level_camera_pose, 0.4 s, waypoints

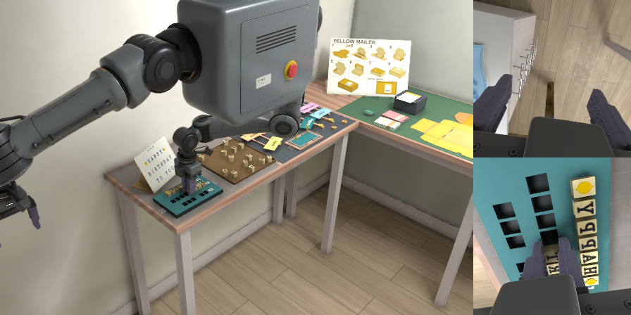R -172 946 1302, 0 100 0, -70 0 71, 18. L -586 792 895, 0 100 0, 71 0 71, 94. Base. Camera 977, 0 53 85, 100 0 0
R457736575500600500430500571018 L354698474500600500571500571094 B500500500

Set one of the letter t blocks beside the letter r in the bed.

R457736575500600500430500571029
